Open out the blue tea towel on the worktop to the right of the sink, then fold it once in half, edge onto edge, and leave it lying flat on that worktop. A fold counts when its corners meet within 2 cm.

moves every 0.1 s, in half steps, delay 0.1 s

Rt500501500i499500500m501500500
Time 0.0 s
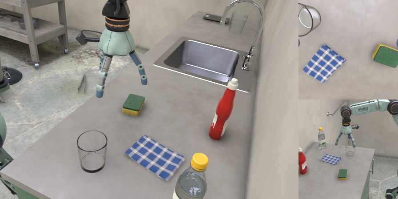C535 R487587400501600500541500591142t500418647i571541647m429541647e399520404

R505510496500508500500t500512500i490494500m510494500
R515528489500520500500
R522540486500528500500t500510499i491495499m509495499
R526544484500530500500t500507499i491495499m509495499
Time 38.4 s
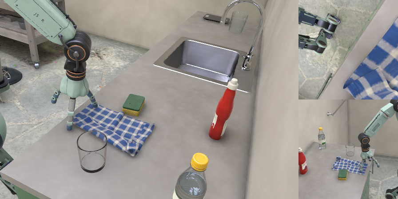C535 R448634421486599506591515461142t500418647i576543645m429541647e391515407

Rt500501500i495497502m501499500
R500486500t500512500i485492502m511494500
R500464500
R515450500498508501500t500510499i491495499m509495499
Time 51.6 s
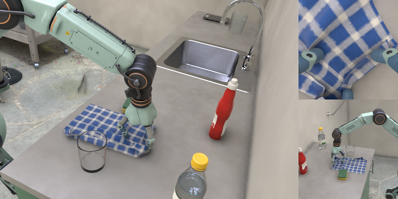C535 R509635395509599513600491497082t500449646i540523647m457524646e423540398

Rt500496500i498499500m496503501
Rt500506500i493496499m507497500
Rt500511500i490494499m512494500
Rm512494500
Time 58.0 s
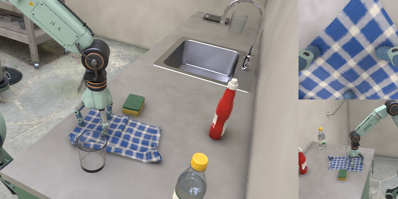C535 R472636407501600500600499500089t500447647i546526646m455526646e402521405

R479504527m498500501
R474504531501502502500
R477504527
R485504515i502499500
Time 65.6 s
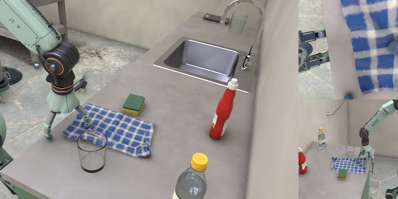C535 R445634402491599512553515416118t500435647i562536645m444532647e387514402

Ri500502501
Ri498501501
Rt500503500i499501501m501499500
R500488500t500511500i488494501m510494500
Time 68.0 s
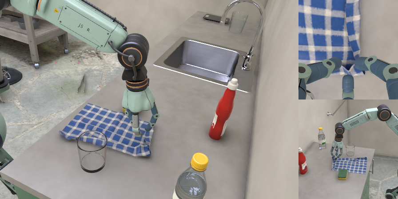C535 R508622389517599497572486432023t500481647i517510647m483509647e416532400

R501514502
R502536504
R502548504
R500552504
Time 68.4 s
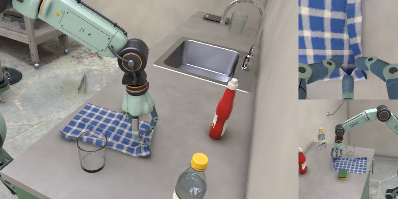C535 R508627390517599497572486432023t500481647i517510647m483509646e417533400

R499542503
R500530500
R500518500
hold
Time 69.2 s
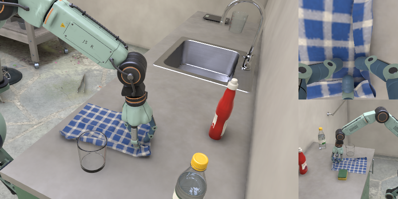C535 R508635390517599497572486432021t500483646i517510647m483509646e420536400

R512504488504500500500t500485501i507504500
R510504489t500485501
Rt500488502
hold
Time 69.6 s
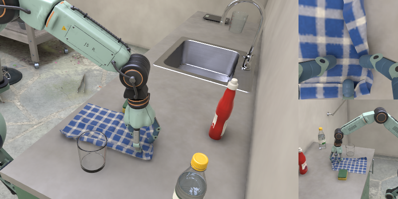C535 R510635388517599499572487432039t500472645i523513647m476514646e421537398

Rt500500501i496498499m504498499
Rt500505500i491495497m509495497
Rt500506499
R503504497500502500500t500504499i495497498m505497498
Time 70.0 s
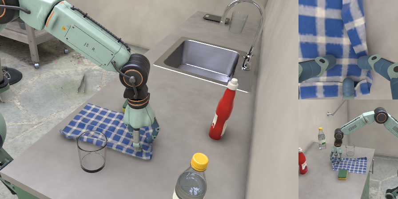C535 R510635389517599499572488432031t500473645i518511645m481511645e421537398

R509502492503502501500t500497501i504502501m496502501
R510502489t500490502i512507502m488507502
Rt500488502i515509502m485509502
Rt500489502i512507502m489507502
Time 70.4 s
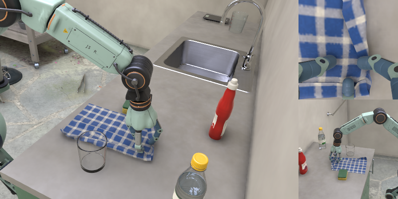C535 R511635387516599501571489431039t500471645i523513645m477513645e422539398

R500502500t500490502i507504501
Rt500490502
Rt500491502m499500500
Rt500488502i503502500m497501500
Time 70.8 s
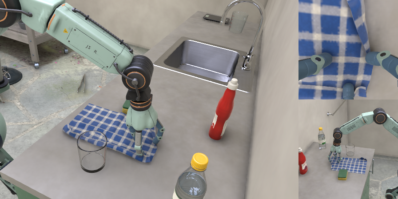C535 R512635387516599501571489431056t500465646i532518647m469519647e422539397

R505504496t500481501i508505500m492504500
R511504491500502500500t500481501
R508506492t500484500i505503500
R503506497500500500500t500489500
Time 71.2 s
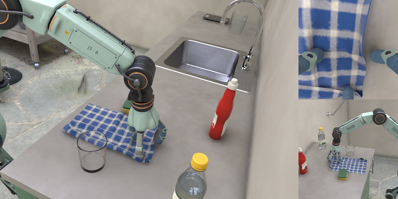C535 R513634385516599501571489430075t500452647i538522647m462522647e423540397

Rt500491500i500499500m501500500
Rt500504500i495497499m506497499
Rt500510499i490494498m510494498
R500506500499500498500t500511500
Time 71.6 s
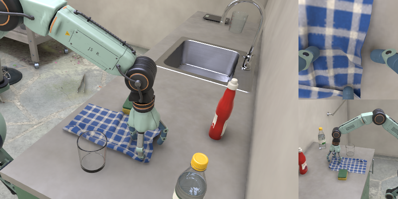C535 R513635385515599502571490430075t500448646i537521646m464521646e423540397

R505504496t500507500i496498499m503498499
R509504492t500499501i506504501m494504501
R510504489t500492501i514508502m485509502
Rt500491501i516509502m484509502
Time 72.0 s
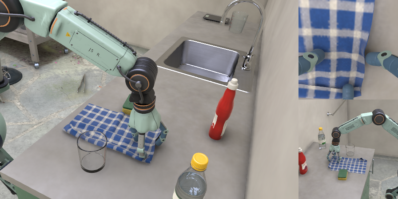C535 R514635384515599502571490430067t500453646i534520646m467519646e424541396

Rt500493500i511506500
R500504500500500500500t500493500
hold
Rt500495500
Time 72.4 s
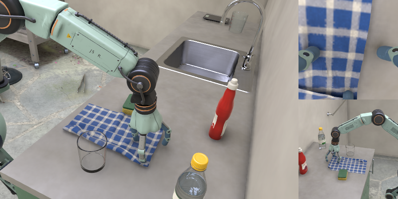C535 R515635384515599502571491430091t500446646i547527646m454526647e425542396

Rt500496500m498501499
R502504499t500487500i508505500m490506499
R508504494t500485499m488507499
R509504492t500486499m493505500
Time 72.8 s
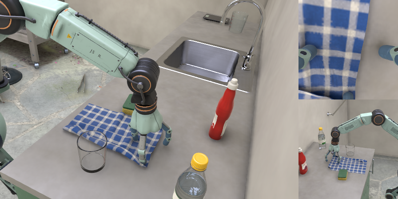C535 R515634383515599502571491430103t500439647i551529647m449529646e425542396

R506504493t500492499m498501500
hold
Rt500499500
Rt500501500m500501500
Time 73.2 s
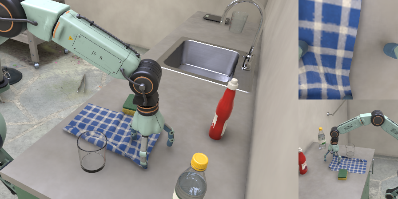C535 R516635382515599502571491430115t500430646i555532646m445531646e426543395

hold
Rt500498500i505503500m495504500
R507502495t500493500i508504500m490507500
R513502490i507504500m489507500
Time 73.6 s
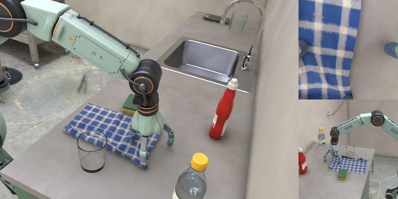C535 R516635382515599502571491430118t500430646i557533647m443532647e426543395

R509502492t500494500m491506499
hold
Rt500500501m499501500
Rt500501501m503498500
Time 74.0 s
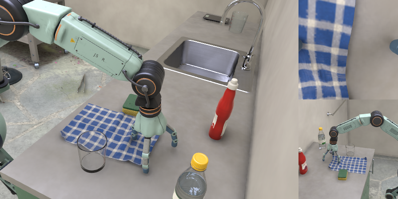C535 R518635381515599502571491430135t500422645i562536647m433539646e427545394

Rt500502501
Rt500500501i504502500m499500500
R505502496t500495500i508505500m494503500
R510502489t500496500i507504500
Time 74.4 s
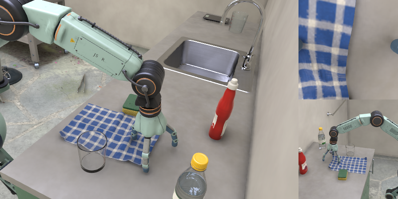C535 R518634381515599502571491430136t500422646i565537647m435538646e427545394

R510502489499502498500t500499501
hold
Rt500504502
Rt500505502
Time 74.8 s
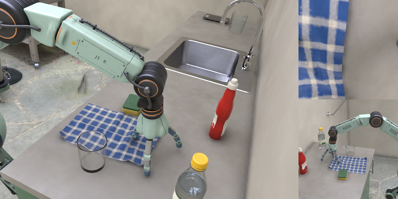C535 R519634379515599503571491430142t500417646i571541646m430540646e428547394

Rt500506502i498499500m503498500
R502484499t500513501i489494500m511494500
R503462501500498500500t500512500m511494500
R497448523494484501500t500509499i490494500m510494500
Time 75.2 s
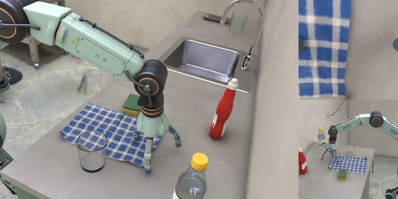C535 R519632379515599503571491430130t500427648i564537647m437536647e428546394

R489446555485462500500t500505499i490494500m510494500
R485458581477446503500t500505500i490494500m510494500
R484476594475436507500t500505500i490494500m510494500
R485490582477442508500t500507500i490494500m510494500
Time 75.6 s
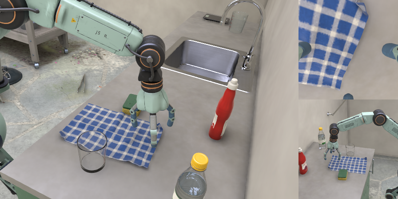C535 R517622392514599495589485457106t500435647i552530647m449529647e424541400

R489494561483456507500t500508500i490494500m510494500
R494496535491474504500t500509500i490494500m510494500
R499498513t500509500i490494500m510494500
Rt500509500i490494500m510494500
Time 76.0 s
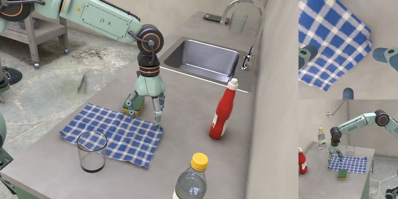C535 R515621404513598488598486485082t500445647i540523647m461522647e423538408

Rt500509500i489494500m510494500
Rt500511500i489494500m511494500
Rt500512500i489494500m511494500
R500500500t500512500i489494500m511494500
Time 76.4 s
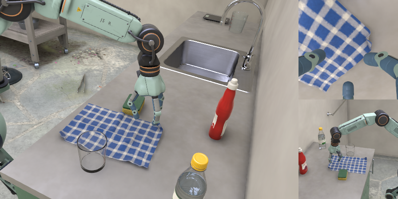C535 R515621404513598488598486485054t500457647i527516647m473515647e423538408

Rt500513500i490494500m506496500
Rt500513500i495497500m505497500
Rt500513500i496498500m503498500
Rt500503499i495497499m505497499
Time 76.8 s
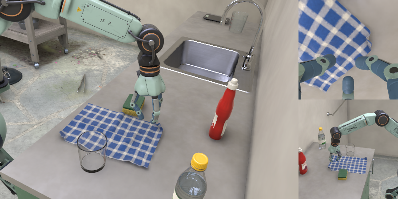C535 R515621404513598488598486485030t500473647i518510647m482511647e423538408

Rt500504497i492495496m509495496
Rt500503499i498499499m502499499
R500516500t500507499i496498498m504498498
R500538500t500507499i496498498m504498498
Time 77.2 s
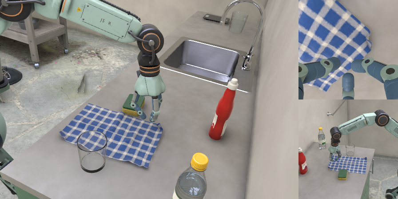C535 R515621404513598488598486485017t500479645i512507645m487507645e423538408

R500552500t500501501i504502502m496502502
R500556500
R500548500
R500534500
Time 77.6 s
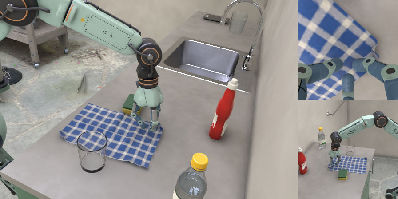C535 R515632404512598488598486485019t500482646i515508646m485508646e425541408

R500520500
hold
Rt500498501
hold
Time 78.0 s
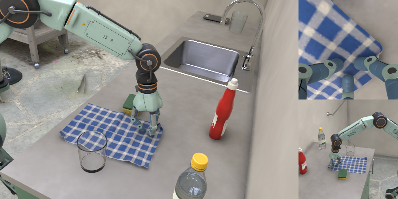C535 R515635404512598488598486485020t500483645i516509647m484509647e426542408

Rt500496502i501501500m499501500
R506504499499500503500t500486502i508505500m492505500
R514504498t500484502
R514504498499500503500t500484502
